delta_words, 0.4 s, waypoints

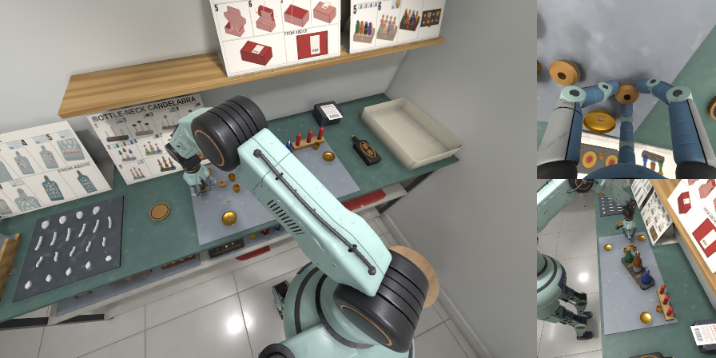R -275 714 415, -1 100 0, -98 -1 -20, 25, tips 0 -20 146, 18 10 146, -17 10 146. Base. Head -20 57. Camera 746, 0 84 54, 100 0 0

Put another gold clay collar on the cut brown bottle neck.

R right 79 up 111 away 25 close 15t500515493i481490490m521488488
